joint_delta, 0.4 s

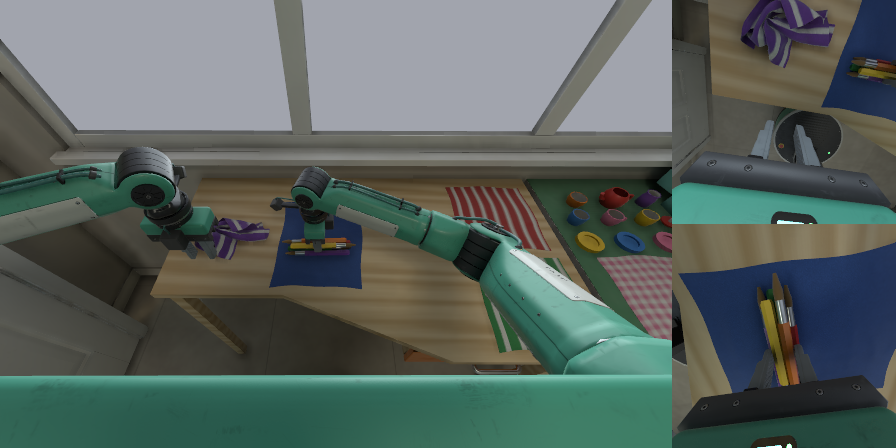R joints 56 8 -73 86 54 -98 -21, 547 50 777, 1 -2 -100, 100 2 1, 30. L joints 78 66 -86 130 82 -88 64, 430 283 911, 0 0 -100, 0 -100 0, 30. Torso joints 612. Base. Head 0 52. Camera 130 2 1395, 61 0 -79, 0 -100 0

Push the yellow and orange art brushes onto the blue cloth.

R498499498495497505498496 B500500500
